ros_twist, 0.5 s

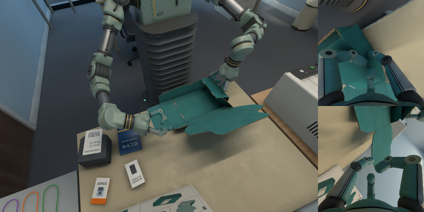R 618 -214 116, 35 87 -35, -1 37 93, 9, tips 0 1 147, 16 9 108, -16 9 109. L 470 143 57, 1 -17 -99, 0 99 -17, 9, tips 0 0 146, 16 -9 108, -16 -9 108. Base. Camera 906 -321 704, -57 15 -81, 35 93 -7

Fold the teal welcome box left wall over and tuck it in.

right_twist: {linear: {x: 0.111, y: 0.036, z: -0.033}, angular: {x: 0.02, y: -0.01, z: 0.00}}
right_gripper: {position: 0.010}
right_thumb: {thumb_x: 0.000, thumb_y: 0.000, thumb_z: 0.000}
right_index: {index_x: 0.000, index_y: 0.000, index_z: 0.000}
right_middle: {middle_x: 0.000, middle_y: 0.000, middle_z: 0.000}
left_twist: {linear: {x: 0.000, y: 0.000, z: 0.000}, angular: {x: 0.00, y: 0.00, z: 0.00}}
left_gripper: {position: 0.009}
left_thumb: {thumb_x: 0.000, thumb_y: 0.000, thumb_z: 0.000}
left_index: {index_x: 0.000, index_y: 0.000, index_z: 0.000}
left_middle: {middle_x: 0.002, middle_y: 0.000, middle_z: 0.000}
cmd_vel: {linear: {x: 0.000, y: 0.000}, angular: {z: 0.000}}
